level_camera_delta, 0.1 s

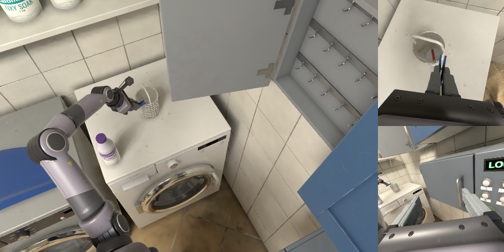R 219 872 -235, 34 7 94, 94 5 -34, 94. L -244 969 712, 36 84 40, 55 15 -82, 10. Camera 1136, -2 85 53, 100 2 0

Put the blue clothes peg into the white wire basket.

R500500500 L482482533503498501490
